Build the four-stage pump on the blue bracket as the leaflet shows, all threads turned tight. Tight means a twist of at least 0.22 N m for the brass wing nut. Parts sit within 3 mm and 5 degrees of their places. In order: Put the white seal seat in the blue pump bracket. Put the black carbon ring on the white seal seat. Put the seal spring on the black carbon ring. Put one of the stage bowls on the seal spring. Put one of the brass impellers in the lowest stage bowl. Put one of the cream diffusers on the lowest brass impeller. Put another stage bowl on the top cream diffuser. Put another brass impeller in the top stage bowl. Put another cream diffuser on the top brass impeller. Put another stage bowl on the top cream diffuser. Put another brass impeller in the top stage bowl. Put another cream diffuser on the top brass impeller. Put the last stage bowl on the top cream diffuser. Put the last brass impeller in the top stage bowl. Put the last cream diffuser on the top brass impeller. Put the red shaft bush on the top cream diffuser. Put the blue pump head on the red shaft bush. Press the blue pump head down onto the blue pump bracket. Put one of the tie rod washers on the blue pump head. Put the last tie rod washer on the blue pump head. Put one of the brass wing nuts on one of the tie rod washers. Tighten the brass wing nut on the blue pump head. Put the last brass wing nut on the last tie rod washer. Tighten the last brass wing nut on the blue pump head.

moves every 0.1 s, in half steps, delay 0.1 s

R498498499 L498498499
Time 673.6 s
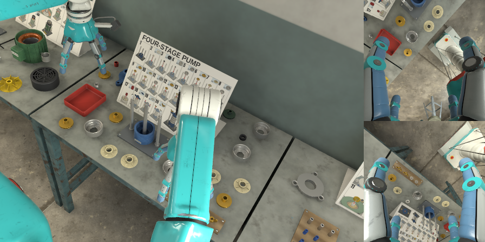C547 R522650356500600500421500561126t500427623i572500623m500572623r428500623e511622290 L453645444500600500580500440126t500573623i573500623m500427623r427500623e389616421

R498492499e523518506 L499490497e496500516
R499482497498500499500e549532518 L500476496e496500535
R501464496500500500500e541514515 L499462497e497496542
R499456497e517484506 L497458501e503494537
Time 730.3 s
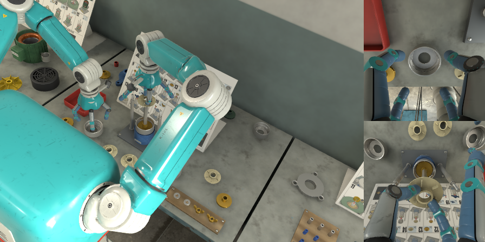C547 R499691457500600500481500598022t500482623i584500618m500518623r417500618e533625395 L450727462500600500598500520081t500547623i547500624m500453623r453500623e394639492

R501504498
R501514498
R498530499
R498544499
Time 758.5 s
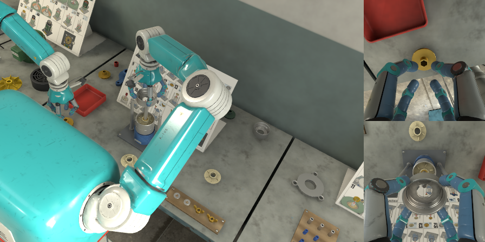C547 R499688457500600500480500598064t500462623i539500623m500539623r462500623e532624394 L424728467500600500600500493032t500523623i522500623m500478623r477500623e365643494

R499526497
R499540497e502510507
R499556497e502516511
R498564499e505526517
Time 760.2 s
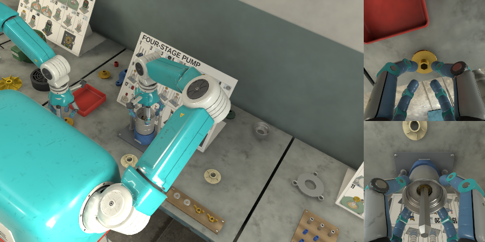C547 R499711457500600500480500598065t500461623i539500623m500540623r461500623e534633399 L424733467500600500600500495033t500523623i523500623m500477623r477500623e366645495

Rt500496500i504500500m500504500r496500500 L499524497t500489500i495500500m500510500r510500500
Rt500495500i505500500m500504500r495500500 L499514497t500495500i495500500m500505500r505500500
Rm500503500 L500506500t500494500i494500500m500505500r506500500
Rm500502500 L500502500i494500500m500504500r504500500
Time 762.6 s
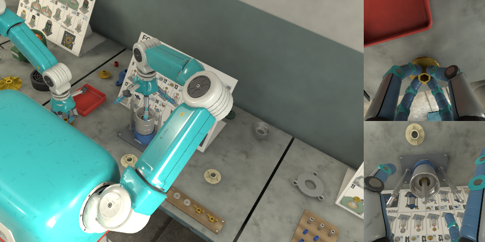C547 R495694452500600500492500600107t500440623i594500610m500560623r405500610e533623392 L424738467500600500600500495014t500514623i514500622m500486623r486500623e369648496

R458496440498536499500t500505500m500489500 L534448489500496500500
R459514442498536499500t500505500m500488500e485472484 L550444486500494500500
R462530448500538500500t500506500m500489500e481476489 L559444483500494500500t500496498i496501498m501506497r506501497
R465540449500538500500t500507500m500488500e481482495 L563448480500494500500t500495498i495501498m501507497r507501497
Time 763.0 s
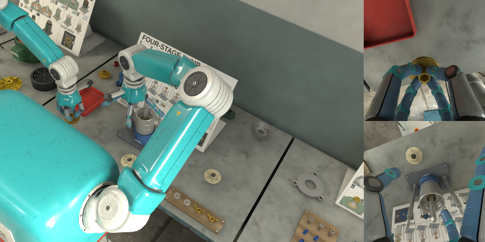C547 R487695442500600500516500599089t500446623i594500610m500548623r405500610e531618389 L432728465500600500600500498014t500514623i514500622m500486623r486500623e373644495

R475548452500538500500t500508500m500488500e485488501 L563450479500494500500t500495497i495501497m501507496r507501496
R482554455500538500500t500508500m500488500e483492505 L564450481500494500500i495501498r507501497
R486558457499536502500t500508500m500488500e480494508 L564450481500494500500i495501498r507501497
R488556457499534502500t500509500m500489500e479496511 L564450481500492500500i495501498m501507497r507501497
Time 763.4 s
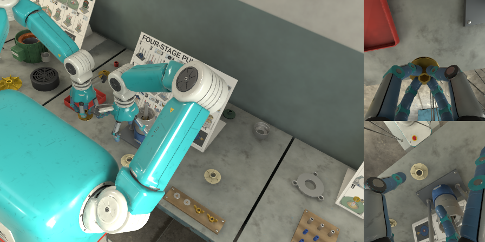C547 R482707432500600500542500591066t500456623i594500610m500535623r405500610e527615389 L446718461500600500600500503013t500513622i514500622m500486622r486500623e385638493

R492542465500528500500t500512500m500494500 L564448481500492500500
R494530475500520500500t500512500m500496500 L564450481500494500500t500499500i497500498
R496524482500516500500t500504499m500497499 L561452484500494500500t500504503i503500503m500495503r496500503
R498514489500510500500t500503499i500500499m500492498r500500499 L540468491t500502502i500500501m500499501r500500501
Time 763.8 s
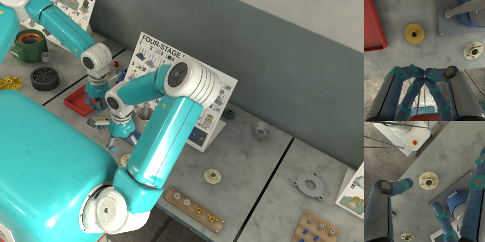C547 R481716425500600500559500581044t500469623i594500610m500527623r405500610e523614391 L460708458500600499600501508004t500509621i509500620m500492620r492500621e397633489

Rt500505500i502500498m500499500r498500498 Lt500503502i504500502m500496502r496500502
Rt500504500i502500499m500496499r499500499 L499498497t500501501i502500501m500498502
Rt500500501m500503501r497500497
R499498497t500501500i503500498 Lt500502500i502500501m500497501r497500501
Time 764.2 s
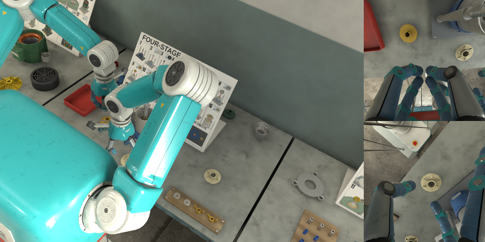C547 R481717424500600500561500579037t500473623i594500610m500523623r407500611e521614392 L463705457500600499600500509012t500513623i513500623m500488623r488500623e401632487

R498510489500508500500 L498510512500502500500t500510500i510500500m500489500r489500500
R494526476500518500500r498500498 L494530528500504500500t500510500i510500500
R493540472500524500500t500501500 L493550542500506500500
R493546472500528500500r498500498 L492562550501506498500t500503500
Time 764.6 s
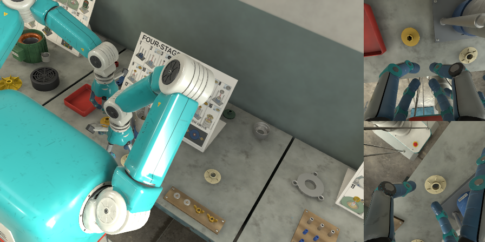C547 R480723421500600500569500572038t500474623i595500610m500525623r408500612e517613394 L463711462499600499600501506030t500522623i521500623m500478623r479500623e400636489

R494544476500524500500r498500498 L493564549501506498500
R495536483500516500500r496500496 L491560541502508501500
R497520490500510500500i502500498 L493550530
R500506496 L498540518501504498500
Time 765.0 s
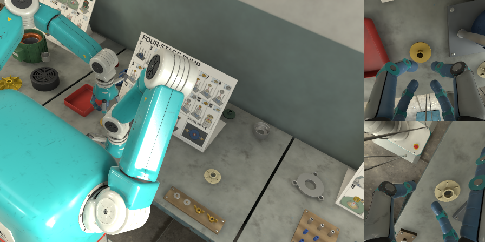C547 R479731417500600500579500562038t500474623i595500610m500525623r408500612e510614398 L461725471499600500600501502033t500523623i523500623m500477623r477500623e398645493

L498524510501502498500
R499498497
hold
hold
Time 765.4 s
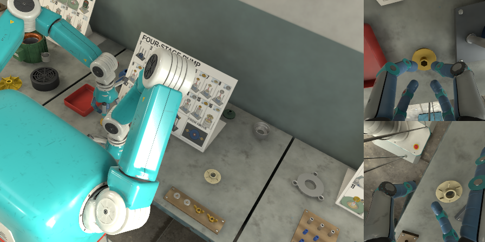C547 R479731417500600500579500562038t500474623i595500610m500525623r408500612e510614398 L461728473500600500600500501033t500523623i523500623m500477623r477500623e398647494

L500518500
L500540500
L498544499e512520502
L501534498t500496500i496500500m500504500r503500500
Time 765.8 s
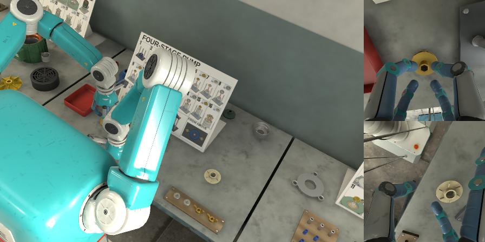C547 R479731417500600500579500562038t500474623i595500610m500525623r408500612e510614398 L461734473500600500600500501033t500523623i523500623m500477623r477500623e399649494

L501524498t500491500i492500500m500509500r508500500
L498514499t500496498i494500498m500506498r505500498
L498506499t500497500i497500500m500503500r502500500
L499502497t500496500i496500500m500505500r504500500
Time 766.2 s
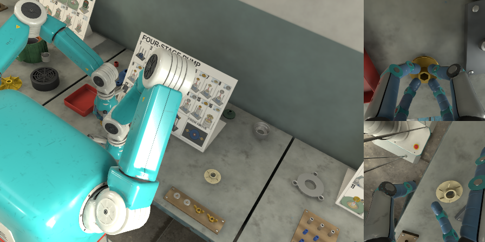C547 R479731417500600500579500562038t500474623i595500610m500525623r408500612e510614398 L461739473500600500600500501020t500517622i517500622m500483622r483500622e401652495

Lt500497501i497500501m500503501r502500501
Lt500497500i496500500m500504500r504500500
Lt500499499i498500499m500503499r501500499
Lt500496498i495500497m500506497r504500498
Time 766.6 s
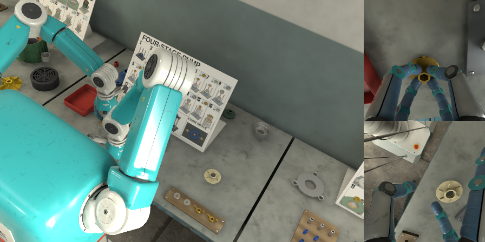C547 R479731417500600500579500562038t500474623i595500610m500525623r408500612e510614398 L461739473500600500600500501015t500514623i515500623m500486624r485500623e401653495

L500492500
L501468498t500496498i495500498m500506497r504500498
L503436497500498500500
L510412491500496500500
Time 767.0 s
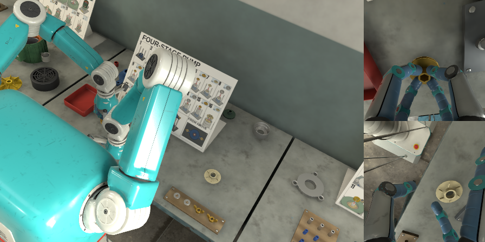C547 R479731417500600500579500562038t500474623i595500610m500525623r408500612e510614398 L462733473500600500600500501014t500514623i514500623m500486623r486500622e400649494

L516400487500494500500t500496498i494500497m500507497r504500498
L521394482500492500500t500495498i493500497r505500498
L524394481500492500500m500508496r506500498e507444475
L527394480500492500500
